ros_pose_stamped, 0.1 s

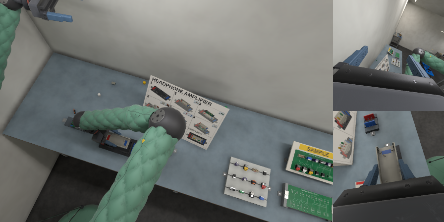R 630 -127 92, -3 -66 -75, -100 4 1, 55. L 894 26 661, 15 -99 -7, -98 -16 14, 110. Camera 374 -404 1230, 39 5 -92, 26 -96 5
right_pose: {position: {x: 0.6297, y: -0.1271, z: 0.0924}, orientation: {x: 0.651, y: -0.672, z: 0.241, w: 0.257}}
right_gripper: {position: 0.0548}
left_pose: {position: {x: 0.8941, y: 0.0256, z: 0.6606}, orientation: {x: 0.588, y: -0.435, z: 0.485, w: 0.479}}
left_gripper: {position: 0.1100}

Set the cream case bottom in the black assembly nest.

right_pose: {position: {x: 0.6286, y: -0.1268, z: 0.0659}, orientation: {x: 0.652, y: -0.672, z: 0.241, w: 0.256}}
right_gripper: {position: 0.0445}
left_pose: {position: {x: 0.8937, y: 0.0258, z: 0.6609}, orientation: {x: 0.588, y: -0.436, z: 0.485, w: 0.479}}
